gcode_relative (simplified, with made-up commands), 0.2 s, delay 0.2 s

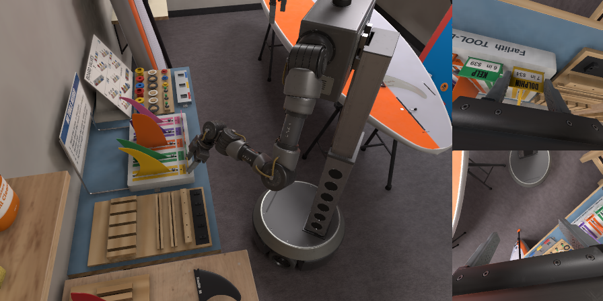R 302 -96 507, 0 0 -100, 0 100 0, 110. L 442 436 58, 44 34 -83, -61 80 1, 59. Base. Camera -126 1166 1105, 32 -60 -73, -89 -46 -1

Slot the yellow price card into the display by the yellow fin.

T2 G91 G1 X0.5 Y0.4 Z0.9 A0.0 B0.0 C0.0 S55.6
